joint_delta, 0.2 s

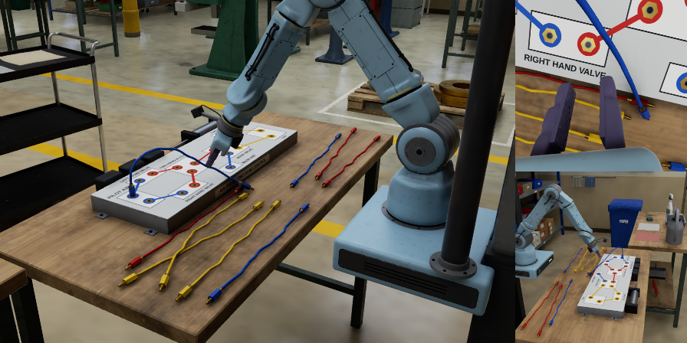R joints 2 34 12 119 -146 0 -53, 584 84 124, 46 16 -88, 41 -91 5, 26. Torso joints 570. Base. Camera -180 1164 685, 46 -79 -42, -86 -50 1

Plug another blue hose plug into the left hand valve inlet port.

R481487413510576395391500 B500500500
